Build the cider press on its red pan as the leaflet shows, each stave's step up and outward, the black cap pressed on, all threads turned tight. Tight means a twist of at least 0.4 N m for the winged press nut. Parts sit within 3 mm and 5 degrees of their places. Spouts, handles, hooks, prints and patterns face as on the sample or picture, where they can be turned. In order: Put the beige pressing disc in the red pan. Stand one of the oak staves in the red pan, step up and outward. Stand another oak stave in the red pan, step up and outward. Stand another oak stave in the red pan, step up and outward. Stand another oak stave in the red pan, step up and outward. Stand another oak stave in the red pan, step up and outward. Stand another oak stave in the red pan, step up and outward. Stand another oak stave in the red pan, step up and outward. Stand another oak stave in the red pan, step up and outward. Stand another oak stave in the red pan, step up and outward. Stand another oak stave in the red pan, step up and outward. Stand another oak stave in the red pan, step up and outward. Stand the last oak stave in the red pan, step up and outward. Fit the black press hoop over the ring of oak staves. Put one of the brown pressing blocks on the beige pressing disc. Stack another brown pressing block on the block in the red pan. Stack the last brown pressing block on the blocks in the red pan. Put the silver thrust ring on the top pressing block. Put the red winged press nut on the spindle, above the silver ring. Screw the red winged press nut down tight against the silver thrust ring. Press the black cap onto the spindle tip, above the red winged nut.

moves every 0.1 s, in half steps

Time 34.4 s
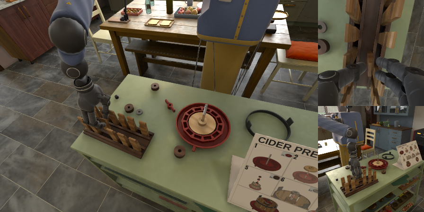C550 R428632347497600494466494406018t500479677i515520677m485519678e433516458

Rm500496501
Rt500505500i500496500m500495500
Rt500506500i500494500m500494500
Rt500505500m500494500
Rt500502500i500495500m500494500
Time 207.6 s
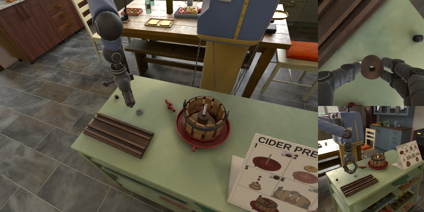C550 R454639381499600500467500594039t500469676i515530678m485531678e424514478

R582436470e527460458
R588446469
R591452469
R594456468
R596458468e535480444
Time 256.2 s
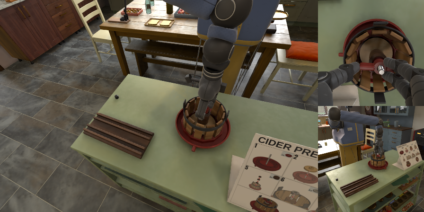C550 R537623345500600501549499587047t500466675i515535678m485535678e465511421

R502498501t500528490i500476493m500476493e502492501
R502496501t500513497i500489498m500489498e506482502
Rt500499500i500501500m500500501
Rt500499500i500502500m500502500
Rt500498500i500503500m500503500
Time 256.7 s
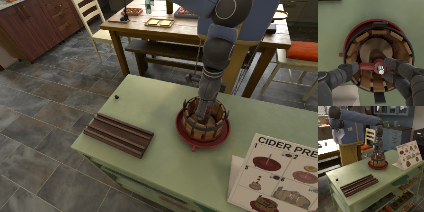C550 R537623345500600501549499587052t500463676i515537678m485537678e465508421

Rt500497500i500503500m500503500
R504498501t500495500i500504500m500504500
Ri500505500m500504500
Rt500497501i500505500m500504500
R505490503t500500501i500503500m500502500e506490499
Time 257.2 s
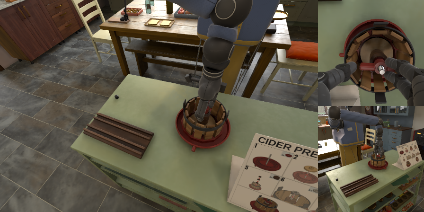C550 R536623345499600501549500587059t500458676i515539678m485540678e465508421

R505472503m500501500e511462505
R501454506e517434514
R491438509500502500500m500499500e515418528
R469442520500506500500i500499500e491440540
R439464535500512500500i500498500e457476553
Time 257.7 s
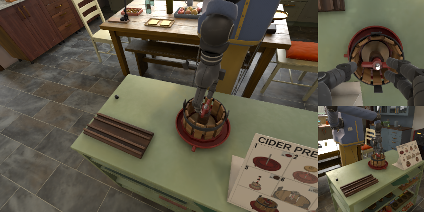C550 R532610348499600500552500585059t500459677i515541678m485541678e467492427

R416490546500516500500m500499500e436502560
R407506552500516500500e429512565
R409516553500516500500e432518565
R411522552502516501500e435522564
R411526552502516501500e438526564
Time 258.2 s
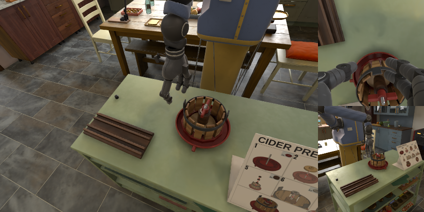C550 R506614362500600500565500576058t500459677i515540678m485540678e449494446

R410528554502516501500e441526566
R410526554500516500500e443528570
R409526553499516502500e445530571
R410526551499516502500e450530570
R410526551502516501500e454530568
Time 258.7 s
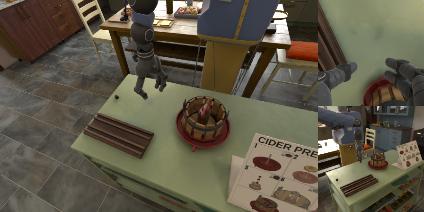C550 R481622376500600500576501566058t500459677i515540678m485540678e434500465

R409528553502518501500e458530570
R410526551499518502500e461528573
R410526551499516502500e464530572
R410524551500516503500e466534569
R409528553500516503500e470530570
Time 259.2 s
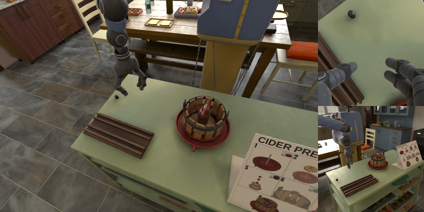C550 R455630391499600500585501553058t500459677i515540678m485540678e423508486

R411528552500516500500e473530569
R413528551500516500500e472544571
R410532551500516503500
R415534548500516503500
R427536541499516502500
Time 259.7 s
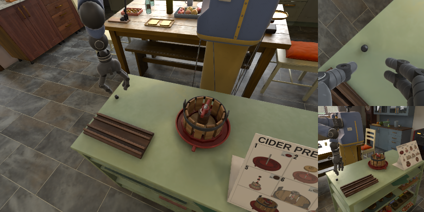C550 R431639404500600500592500539058t500459677i515540678m485540678e416518504

R447538533499514502500
R468532521500512503500
R487520508500508503500
hold
R502498501
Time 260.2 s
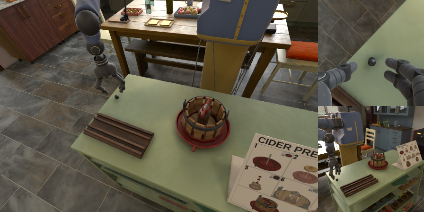C550 R424646408499600500595501532058t500459677i515540678m485540678e415523509

hold
R503496502500500500500
R503502500t500505500i500495500m500495500
R502514497
R502526497t500505500m500495500e500506486
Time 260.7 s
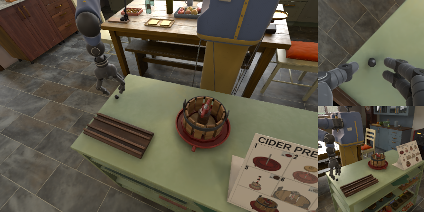C550 R424648407499600500595501532050t500463677i515536678m485536678e415524509

R504534498t500505500i500495500m500495500
R504534498t500505500m500495500
R503530502t500505500i500495500m500495500
R502518501t500505500i500496500m500495500
Rt500505500i500496500m500495500
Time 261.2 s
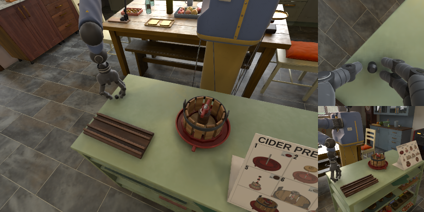C550 R424656407499600500595501532036t500470677i515530678m485529678e414526506

Rt500505500i500496500m500495500
Rt500505500i500496500m500495500
Rt500505500i500496500m500495500
Rt500505500i500496500m500495500
Rt500505500i500496500m500495500
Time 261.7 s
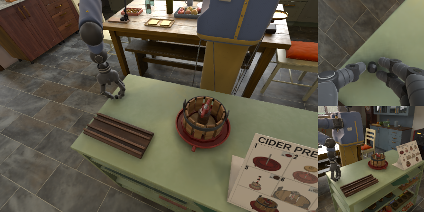C550 R424656407499600500595501532022t500478677i515524678m485522678e414526506

Rt500505500i500496500m500495500
Rt500505500i500496500m500495500
Rt500505500i500496500m500495500
Rt500501500i500496500m500499500
Ri500496501
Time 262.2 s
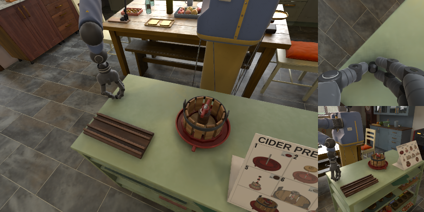C550 R424656407499600500595501532013t500483677i515518678m485518679e414526506

Ri500496500
Ri500495500
Ri500494500
Rt500503499i500499499m500498499
Rt500508497i500497498m500494498
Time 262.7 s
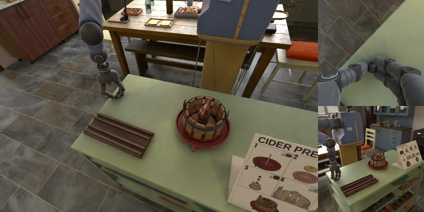C550 R424656407499600500595501532012t500482677i515515678m485518678e414526506

Rt500510496i500495497m500493497
R504488501m500493498
R507472500i500494498
R523456492500504500500
R547446479500508500500
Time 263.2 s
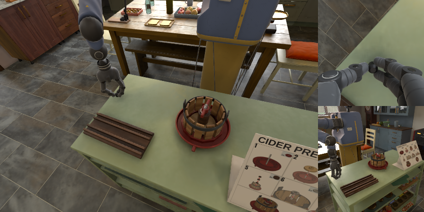C550 R427650406499600500595501530009t500484676i515515678m485517678e415525506

R568442467500512500500e510472465
R585446460500516500500e514472449
R590452456500518500500e515478444
R592456457501518498500t500509496i500493497m500492497e516478443
R592458457501518498500t500510496i500492497m500491497e518478439
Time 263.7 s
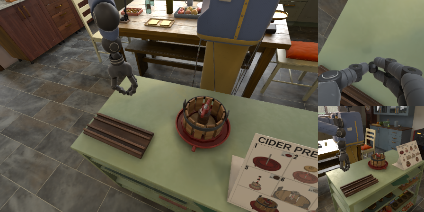C550 R450637394498600500599502515009t500484676i515515678m485517678e418517494

R592462457500518500500i500491497e521482436
R594462457500518500500t500510496e522480437
R593460458500518500500e525480437
R593460455501518498500e530476433
R594462457500518497500e542454430
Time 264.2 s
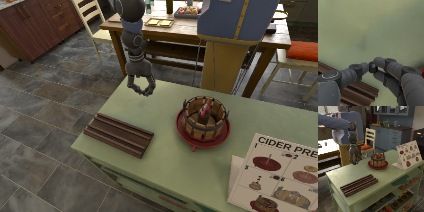C550 R474628382498600500600502498009t500484676i515514678m485516678e426510475

R593462455498518499500e547450430
R592460457500518500500e543468432
R592462457500518500500e542480434
R592462457500518500500e543482435
R594462457500518500500e555464436
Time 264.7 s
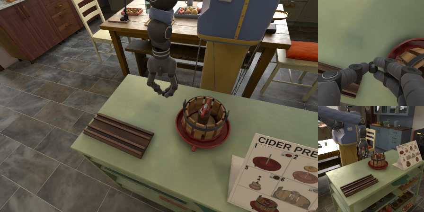C550 R499618370497600500598503480009t500484676i515514678m485516678e439499456

R593462458501518498500e566448439
R593460455498516499500e563458442
R593462455498518499500e556480442
R593468458500518500500e556492439
R594474457500518500500e559496437
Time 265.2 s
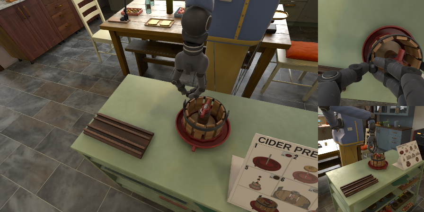C550 R524609358497600500593503464009t500484676i515514678m485516678e457489438

R589486458500518500500t500508497i500493497m500492497e557504440
R580504463500518500500t500506498i500494498m500494498e550514443
R557518474498514499500t500508497m500493497e534522455
R530526485498512499500t500507498
R510522497
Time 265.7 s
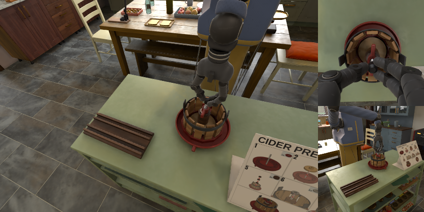C550 R539612350497600501587503451009t500484676i515514678m485516678e469492425

R503508502m500494498
hold
Ri500495498
hold
R502502501
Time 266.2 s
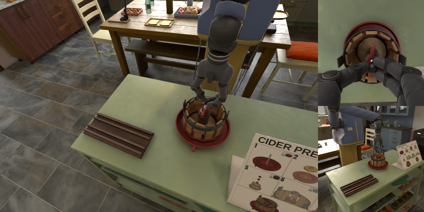C550 R539613350497600500587502452009t500484677i515514678m485516678e469493425

R502506501501502498500
R502506501
R502506501
R502506501
R503506502
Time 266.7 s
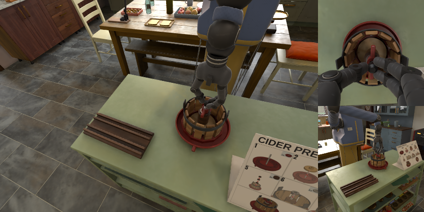C550 R539615350498600501587502451009t500484677i515514678m485516678e468495425

R503506502
R502506501
R502504501
hold
R504498501
R504498501
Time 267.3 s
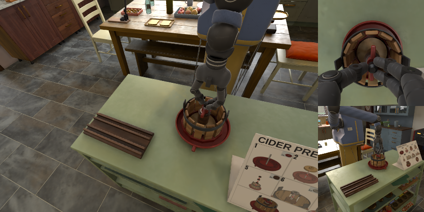C550 R539617350498600501587502451009t500484677i515514678m485516678e468496424

hold
Rt500513494i500490496m500490496
R503500502t500520490i500484493m500484493
Rt500521490m500483493
Rt500521490i500484493m500483493
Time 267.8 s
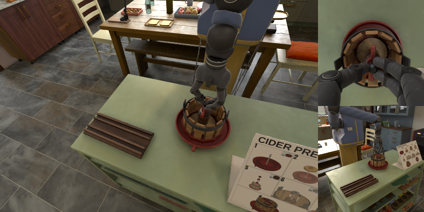C550 R538617351498600501587502451007t500485676i515514677m485516677e468496424

R503500502
Ri500484493
R504502501t500522489i500482492m500482492
R504502501t500524488i500480491m500479491
R503504502t500527486i500478490m500477490
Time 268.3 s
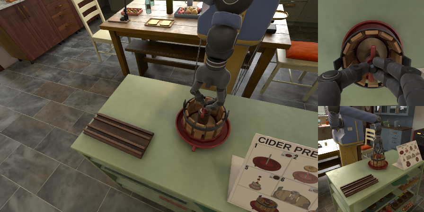C550 R538618350498600501587502451007t500485676i515513677m485515677e468496424

R503506502t500529484i500477489m500476489
R503510502
R504516501
R504518501
R503522502
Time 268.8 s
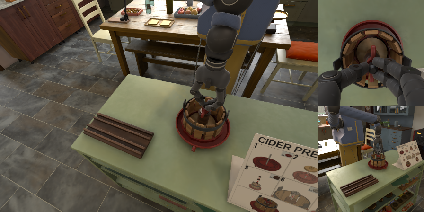C550 R538618351498600500587502451006t500485675i515512677m485515677e468497424

R503524502
hold
R503522502
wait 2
R503512502
R504504501e504498498
R504498501
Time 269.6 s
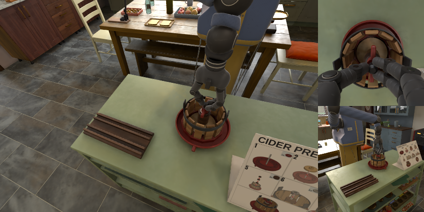C550 R538618350498600501587502451006t500485675i515512677m485515677e468497424

R503492502
hold
R504492501
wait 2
R504494501t500516493i500489495m500488495
R503496502t500500499i500499500m500499500
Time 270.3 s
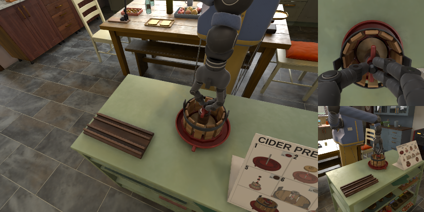C550 R538618350498600501587502451007t500484676i515513677m485515677e468496424

Rt500499500i500501500m500501500
R503494502t500498500i500502500m500502500
R503494502t500498500i500503500m500504500
R503492502t500492500i500510500m500508500
R504484501t500483500i500521500m500519500
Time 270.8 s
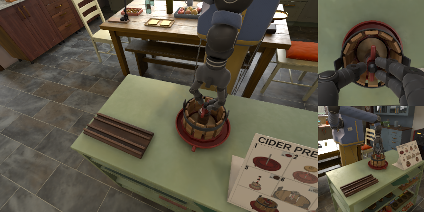C550 R539617351498600501587502451021t500477676i515520677m485522677e468496424

R504476501t500483500i500521500m500520500
R502462501i500513500m500512500
R502446501t500495500e512452518
R502434501e522430525
R503428502500500500500e516440526
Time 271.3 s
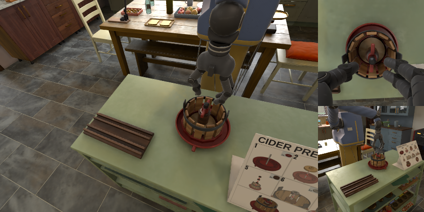C550 R539604351498600500587502451051t500463676i515536678m485537678e471485428

R503430502e507460522
R502440501500500500500e503472517
R502454501e502480511
R503464500e501486508
R504476501e502494504
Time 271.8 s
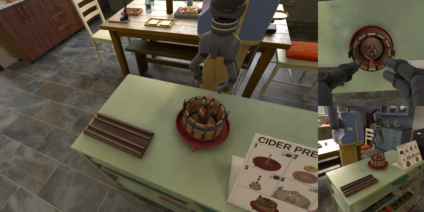C550 R539591351499600500587501451051t500463676i515536678m485537678e472476433

R504486501500500500500e502498501
hold
hold
hold
hold
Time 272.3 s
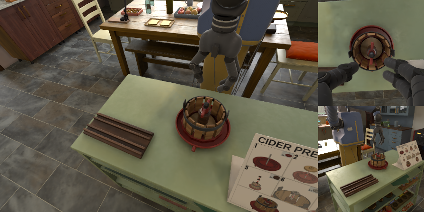C550 R539590351499600500587501451051t500463676i515536678m485537678e473476433

hold
hold
hold
hold
hold
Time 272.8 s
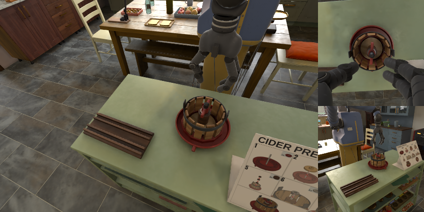C550 R539590351499600500587501451051t500463676i515536678m485537678e473476433

done
